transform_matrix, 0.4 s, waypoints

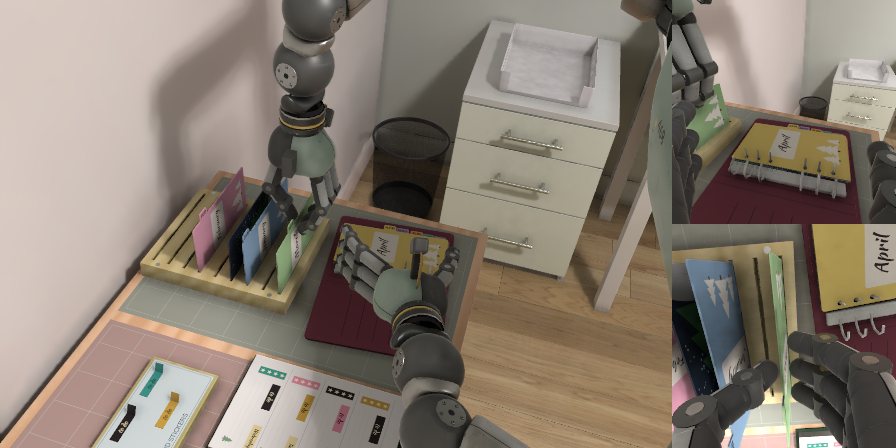R 539 -147 107, -1 0 -100, -100 9 1, 8, tips 0 -13 144, 23 12 147, 0 12 147, -23 12 147. L 387 -97 110, 26 -95 -15, -96 -25 -8, 126, tips 0 76 145, 23 -74 147, 0 -74 147, -23 -74 147. Base. Camera 352 633 747, 13 -76 -63, -98 -21 6
right matrix: -0.095 -0.995 -0.006 0.539 -0.996 0.095 0.000 -0.147 0.001 0.006 -1.000 0.107; gripper: 0.008; thumb: 0.000 -0.013 0.144; index: 0.023 0.012 0.147; middle: 0.000 0.012 0.147; ring: -0.023 0.012 0.147
left matrix: -0.037 -0.965 0.261 0.387 -0.170 -0.251 -0.953 -0.097 0.985 -0.080 -0.155 0.110; gripper: 0.126; thumb: 0.000 0.076 0.145; index: 0.023 -0.074 0.147; middle: 0.000 -0.074 0.147; ring: -0.023 -0.074 0.147
base: 0.000 0.000 0.000

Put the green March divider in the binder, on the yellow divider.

right matrix: -0.095 -0.995 -0.004 0.538 -0.995 0.095 0.000 -0.147 0.000 0.004 -1.000 0.105; thumb: 0.000 -0.014 0.144; index: 0.023 0.012 0.146; middle: 0.000 0.011 0.147; ring: -0.023 0.010 0.147
left matrix: -0.037 -0.965 0.261 0.387 -0.169 -0.251 -0.953 -0.098 0.985 -0.080 -0.154 0.110
